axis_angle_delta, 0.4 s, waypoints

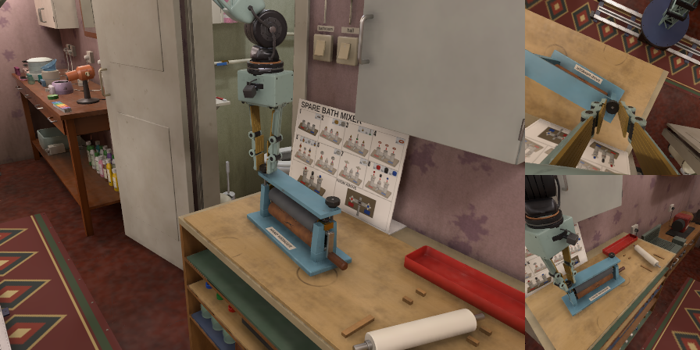R 806 -271 186, 0 0 -100, -23 97 0, 31. Base. Camera 151 -1112 591, 56 73 -38, 79 -61 0

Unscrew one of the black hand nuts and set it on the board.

position: 0.0 0.0 0.0; rotation: 0.00 0.00 1.00 24.5; gripper: 0.0
